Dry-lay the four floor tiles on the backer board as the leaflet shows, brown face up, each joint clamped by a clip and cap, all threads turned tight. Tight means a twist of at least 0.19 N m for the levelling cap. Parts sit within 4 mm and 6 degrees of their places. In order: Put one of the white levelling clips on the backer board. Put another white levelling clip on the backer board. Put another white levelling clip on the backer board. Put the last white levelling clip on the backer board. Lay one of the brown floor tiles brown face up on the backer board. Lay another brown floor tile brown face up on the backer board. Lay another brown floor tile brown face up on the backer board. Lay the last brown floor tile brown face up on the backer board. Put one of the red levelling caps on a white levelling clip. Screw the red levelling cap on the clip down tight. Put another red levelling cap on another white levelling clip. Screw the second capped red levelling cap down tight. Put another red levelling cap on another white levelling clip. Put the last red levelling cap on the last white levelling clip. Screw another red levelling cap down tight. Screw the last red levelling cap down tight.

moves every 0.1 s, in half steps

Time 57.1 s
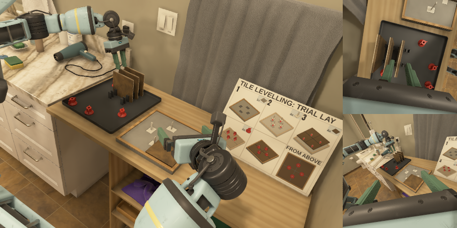C536 R523610386474530592597504526110e480633301 L463650536524595483441500419031e377606522

L505524497
L507544495500500502500
L507550495
L509542495
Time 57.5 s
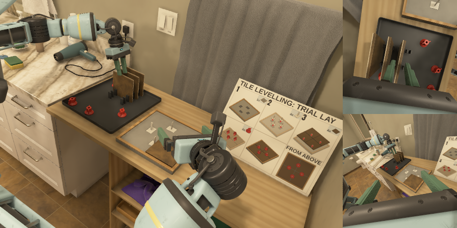C536 R523610386474530592597504526110e480633301 L465658535523596483441500419026e378609521

L509536495
L507528495
L503516496
hold
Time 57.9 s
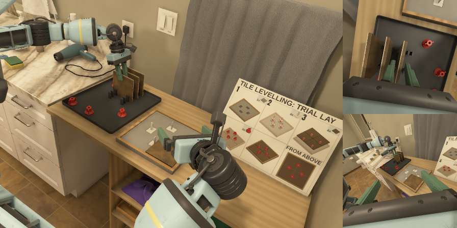C536 R523610386474530592597504526110e480633301 L466663534523596483441500419026e379612520

hold
L500498500500500500474
hold
hold
